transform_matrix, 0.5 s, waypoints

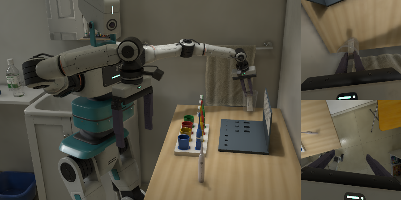R 498 -352 344, 0 0 -100, 0 -100 0, 128. L 424 802 103, 13 32 -94, -93 -29 -22, 22. Base. Camera 1112 -1115 816, -55 76 -35, 82 58 -4
right matrix: 1.000 -0.001 0.000 0.498 -0.001 -1.000 0.000 -0.352 0.000 0.000 -1.000 0.344; gripper: 0.128
left matrix: 0.344 -0.931 0.126 0.424 -0.902 -0.290 0.320 0.802 -0.261 -0.224 -0.939 0.103; gripper: 0.022
base: 0.000 0.000 0.000

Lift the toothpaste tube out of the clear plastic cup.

right matrix: 1.000 -0.001 0.000 0.497 -0.001 -1.000 0.000 -0.353 0.000 0.000 -1.000 0.345
left matrix: 0.299 -0.942 0.154 0.426 -0.925 -0.246 0.290 0.788 -0.235 -0.229 -0.945 0.210; gripper: 0.012
